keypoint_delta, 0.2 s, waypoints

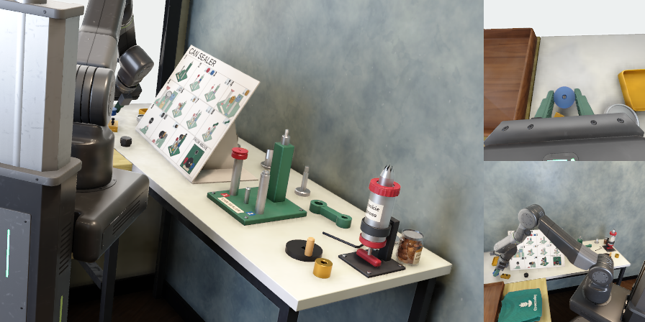R -328 598 2057, -38 79 48, 78 0 62, 39. Base. Camera 642, 5 33 94, 99 -14 0

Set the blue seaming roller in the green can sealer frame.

R518482455516500516505500497 B500500500
